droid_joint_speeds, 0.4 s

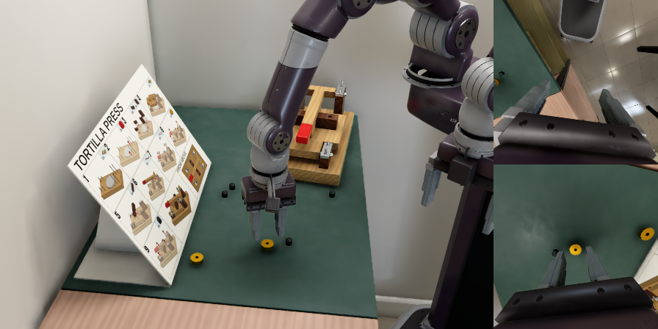R joints 14 44 31 79 0 25 110, 469 -293 909, 1 0 -100, 83 -56 1, 39. L joints -31 10 33 104 0 32 31, 350 14 1056, 0 0 -100, 0 100 0, 94. Torso joints 820. Base. Camera 1078 224 1602, -61 -57 -56, -68 73 -1

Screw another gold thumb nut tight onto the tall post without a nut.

[0.01, 0.20, 0.01, -0.13, 0.04, -0.05, -0.02, 0.59, 0.00, 0.00, 0.00, 0.00, 0.00, 0.00, 0.00, 0.00, 0.000, 0.000, 0.000, 0.000]
